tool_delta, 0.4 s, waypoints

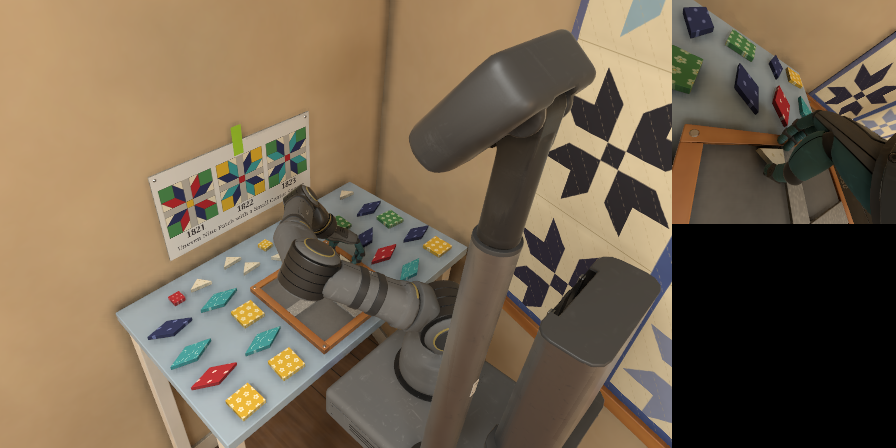R 34 844 913, 0 100 -1, 100 0 7, 32, tips 13 18 105, 18 63 105, 3 61 105. Base. Camera 1691, 1 63 78, 100 -1 0

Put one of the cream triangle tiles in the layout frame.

R501499493500500499499t500498500i500500500m500501500 B501500500
